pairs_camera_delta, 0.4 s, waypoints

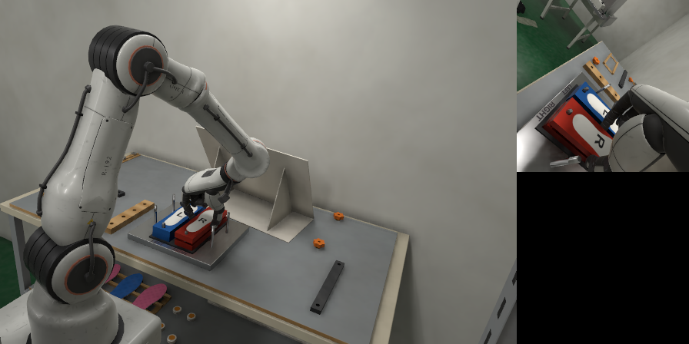R -163 138 1162, -6 79 61, -90 -30 30, 32, tips 22 30 177, 22 103 178, 9 64 89, -15 61 79, -32 60 72. Base. Camera 683, 11 -91 -39

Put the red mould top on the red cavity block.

position x=-1 y=+3 z=+1 grip=-15 thumb thumb_x=+1 thumb_y=+25 thumb_z=-5 index index_x=+3 index_y=-23 index_z=-5 middle middle_x=+0 middle_y=+0 middle_z=+0 ring ring_x=+0 ring_y=+0 ring_z=+0 little little_x=+1 little_y=+0 little_z=+0 | base forward=+0 left=+0 turn_left=+0.0
